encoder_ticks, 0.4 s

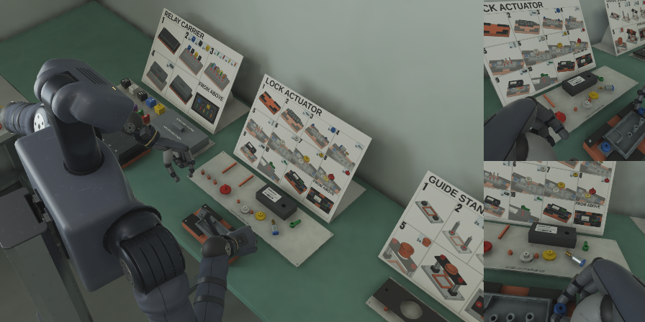R joints -3 24 -44 119 -6 -58 69, 391 -24 45, 7 45 -89, 99 -10 3, 4, tips 15 33 124, 16 59 126, 7 45 62, -10 42 56, -22 41 51. L joints -25 60 -4 125 71 -36 22, 365 219 123, -10 -58 -81, -98 18 0, 14, tips 15 -26 125, 16 -67 125, 6 -44 74, -10 -40 66, -22 -39 60. Torso joints 846. Camera -113 -804 1388, 38 56 -73, 82 -57 -1
2017,2325,1543,3400,1980,1390,2836,4,15,33,124,16,59,126,7,45,62,-10,42,56,-22,41,51,1758,2725,2008,3468,2855,1638,2294,14,15,-26,125,16,-67,125,6,-44,74,-10,-40,66,-22,-39,60,846

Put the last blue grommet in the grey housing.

2019,2330,1537,3394,1977,1398,2845,0,17,45,121,18,48,122,7,45,62,-11,42,57,-21,41,51,1758,2725,2007,3468,2855,1638,2293,14,15,-26,124,15,-67,125,6,-44,74,-10,-40,66,-22,-39,60,846
